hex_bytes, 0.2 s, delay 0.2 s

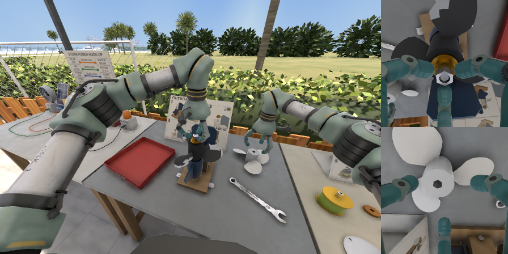R 334 408 491, 0 100 0, -74 0 -68, 70, tips 0 -43 145, 37 22 145, -38 22 145. L 18 279 385, 0 100 0, -100 0 -3, 27, tips 0 22 132, 19 -11 133, -19 -11 133. Base. Camera 534, 0 52 85, 100 0 0

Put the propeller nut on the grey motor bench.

80080080080080080081B8008008008008008008008008007FE7FB8037F780DD8FCED800800800800800800800800800800800800
